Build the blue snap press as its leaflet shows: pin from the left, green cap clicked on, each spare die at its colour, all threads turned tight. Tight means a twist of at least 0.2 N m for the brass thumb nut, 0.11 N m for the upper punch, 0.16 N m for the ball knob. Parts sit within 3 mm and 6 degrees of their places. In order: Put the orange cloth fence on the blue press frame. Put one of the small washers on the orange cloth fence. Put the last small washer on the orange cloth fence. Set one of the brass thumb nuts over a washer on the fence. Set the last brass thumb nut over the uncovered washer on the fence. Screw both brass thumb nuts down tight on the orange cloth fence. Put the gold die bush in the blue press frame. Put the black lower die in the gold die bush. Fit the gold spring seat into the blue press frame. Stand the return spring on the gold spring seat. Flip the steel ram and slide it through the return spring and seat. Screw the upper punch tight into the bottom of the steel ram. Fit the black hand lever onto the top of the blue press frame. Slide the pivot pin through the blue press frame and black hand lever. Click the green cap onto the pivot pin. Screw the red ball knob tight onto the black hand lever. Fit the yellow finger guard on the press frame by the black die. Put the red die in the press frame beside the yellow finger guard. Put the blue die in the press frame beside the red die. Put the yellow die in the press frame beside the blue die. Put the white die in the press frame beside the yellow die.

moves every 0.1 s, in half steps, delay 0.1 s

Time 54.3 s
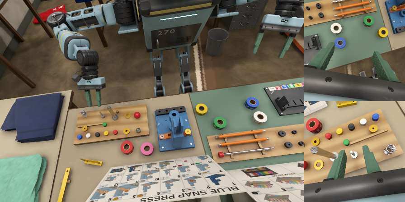C557 R415659339501574433400502500034e373614441 L598618366480584450407500536078e662593446

R432526415493482502500
R450534418496484501500
R473544447498490501500
R491544479
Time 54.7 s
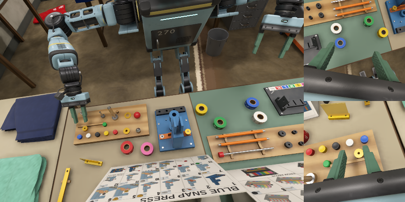C557 R403666323508572431401501489034e373611433 L598618366481585450407500536078e662593446

R501528496
hold
hold
hold
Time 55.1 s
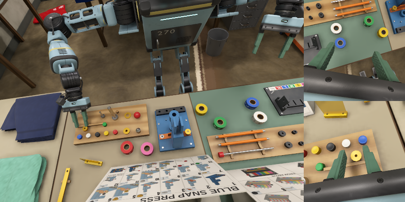C557 R403670323508572431401501489034e374610431 L598618366481584450407500536078e662593445

R501516498
R501532496500498500500
R501538498
R502532499
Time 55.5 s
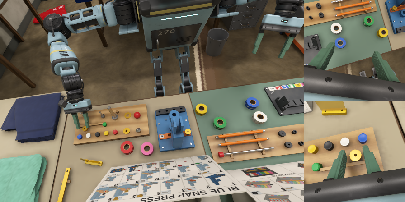C557 R404675322508572431401501489034e374610429 L598618366481584450407500536078e662593445

R500518500
hold
R500500500
R502500501500500500481
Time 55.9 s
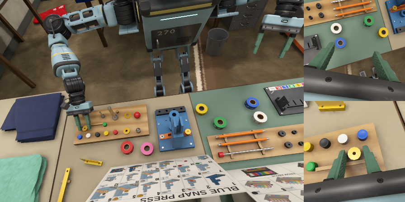C557 R404678322508572431401501489034e374610428 L598618366481584450407500536078e662593445

hold
R500500500
hold
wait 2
R501474498501500502500 L481512487502506501460
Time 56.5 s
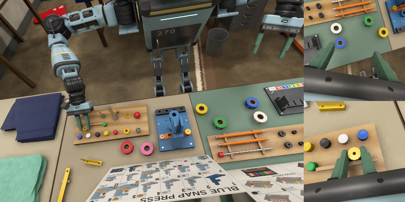C557 R404678322508572431401501489025e374610428 L598618366481584450407500536078e662593445

R506450491505498505500 L460528471502512501500
R527446468516488517500 L440544455502520501500
R553456448530476529500 L425552442499526502500
R576470448539468531500 L418556436499532504500e470496421
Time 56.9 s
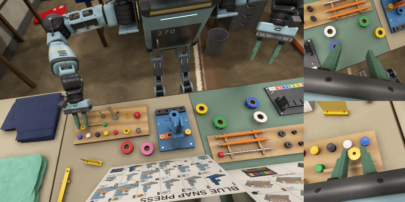C557 R408668318506578437402493482025e377607419 L588625359475585454411499546038e658592433

R588484460542462530500 L417556438498536506500e464504420
R592494475541454524500 L415554440498538508500e460514419
R590502487539450515500 L414556442495538509500e457522422
R589506493538448506500 L415556440494540509500e453528423
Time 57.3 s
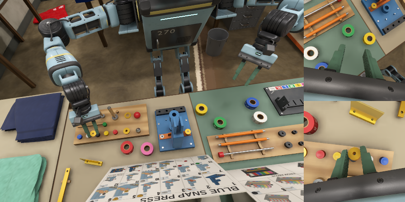C557 R427665311504594466415485449025e391598395 L570637346460583462427495568038e649594415

R586508496534444499500e566494431 L415554440494540509500
R585508500529442491500 L415552440493540511500
R584508502525442486500 L415552440491538512500
R582512504518442480500 L415556440491536512500
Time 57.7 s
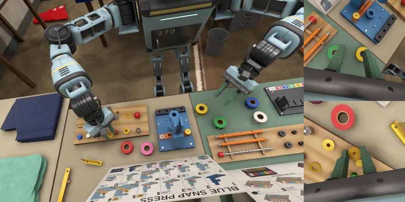C557 R446667310516599494444504417025e405599381 L552649333444579473451495587038e636603399

R581508499514442473500 L417554440491532512500
R579508501508442469500 L419552441491528512500
R581508501505444466500 L424552444491524510500
R581506499500446463500 L448552463492516506500
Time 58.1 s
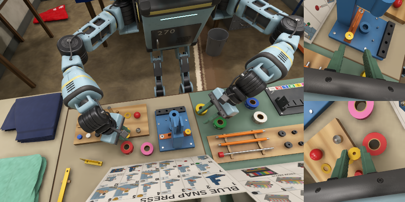C557 R464669311535593514487519403025e417607373 L534661320433572483472497596038e618617387

R583504500496448460500 L476548481495508505500
R587504501493450457500 L496528493
R587504499491454458500 L499508498
R575506498489462464500
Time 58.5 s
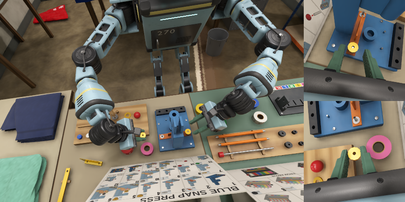C557 R482670311554579528530513406025e431616367 L529669316430570485478499598038e613622386

R559504497491472473500
R532502498496486484500
hold
R500500500
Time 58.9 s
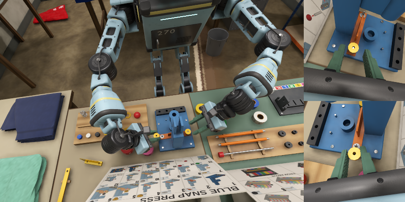C557 R493671310562571534547502412025e440620366 L529669316430570484478499597038e613622386

hold
hold
hold
R515500506
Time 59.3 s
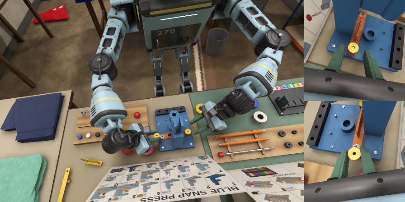C557 R493671310562571534547502412025e440620366 L529669316430570484478499597038e613622386

R530502512
R527508514498498499500
R518512509
R509512505
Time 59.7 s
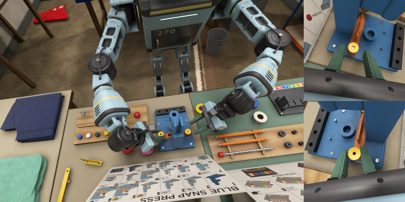C557 R498672313562571534547501412025e438621366 L529669316430570484478499597038e613622386

R504510501
R500508500
R500508500
R500506500
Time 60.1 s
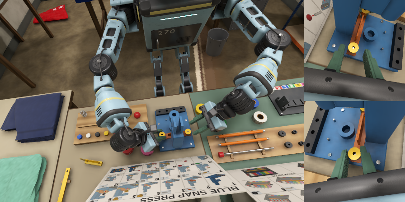C557 R498674313562571534547501412025e439622366 L529669316430570484478499597038e613622386

hold
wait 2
R500504500
R500506500500502500500
R500506500500512500500e474496505
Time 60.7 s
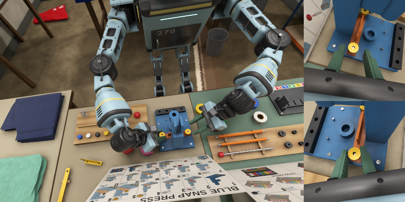C557 R498675313562571534547501412025e439622366 L529669316430570484478499597038e613622386

R502504501500526500500
R502504501500542500500
R502504501500552500500
R500504500502556501500
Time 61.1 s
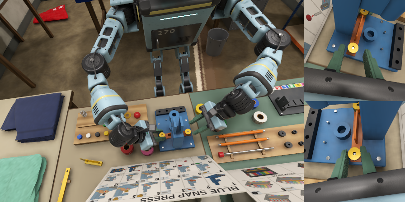C557 R498675312568571518525501403025e424621371 L529669316430570484478499597038e613622386

R500504500502556499500
R502502501501546498500
R502502501502532501500e471480515
R501502502502516501500
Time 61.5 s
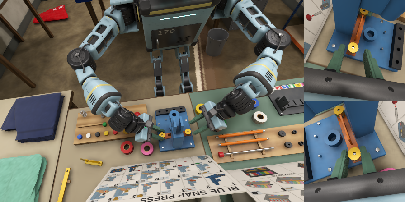C557 R498675312570571492488501401025e413617376 L529669316430570484478499597038e613622386

R501502502502506501510 L502500501
hold
hold
hold
